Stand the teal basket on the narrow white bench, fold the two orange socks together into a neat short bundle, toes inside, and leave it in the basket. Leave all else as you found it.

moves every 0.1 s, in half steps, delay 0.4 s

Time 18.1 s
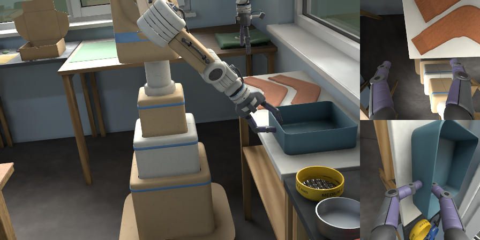C523 R558637535563578503578437503001t500495642i500512648e483543503 L560610687500600500503500400126t500575646i500426647e541526734

R497490502500500503500t500499501i500503500 L500498503499496498500t500491500i500510500
R500474503501500507500i500499501 L507498502497488500500t500488500i500512500e499490498
R502450503501500514500t500501501 L516498500493474501500t500489500i500511500e497484500
R501422504499498524500 L530500499488456502500t500492500i500510500e496478501
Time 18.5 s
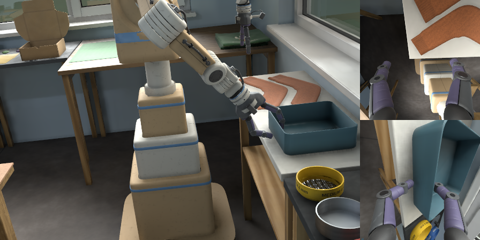C523 R558638535563578503578437503032t500476645i500525646e483544503 L560609687500600500504500400126t500574646i500426647e541526734

R502410506494492525500i500499500 L541502500485440504500t500494500i500511500e497486502
R508428514487474513500 L547506501484434505500t500495500i500511500e499506506
R518454529484458500500t500499500 L546508500485432504500t500494500i500511500
R525472544485448494500 L544514498485430504500t500493500i500511500
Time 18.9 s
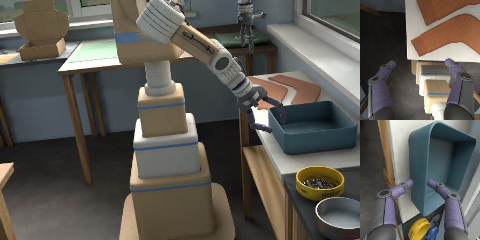C523 R558629536555584504583445503030t500477646i500524647e482539503 L564610686500600496522496403104t500561646i500440647e540523734

R529480549484446492500 L543516499484432505500t500492500i500511500
R528486552484448492500 L540522499485434507500t500492500i500511500
R529488553484450492500 L537524501485434507500t500492500i500512500
R531492552484448492500 L534528498485432507500t500492500i500512500
